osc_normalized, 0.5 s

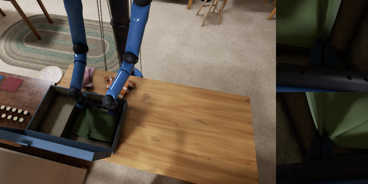R 554 -84 53, -6 8 -100, 100 1 -6, 7. L 555 138 52, -5 7 -100, -100 0 5, 8. Base. Camera 936 413 1170, -46 -13 -88, -24 97 -1

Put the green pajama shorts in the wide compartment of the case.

[-0.033, -0.001, -0.005, -0.012, -0.006, -0.001, 0.64, -0.031, -0.005, -0.001, 0.000, 0.007, 0.006, 0.36, 0.000, 0.000, 0.000]
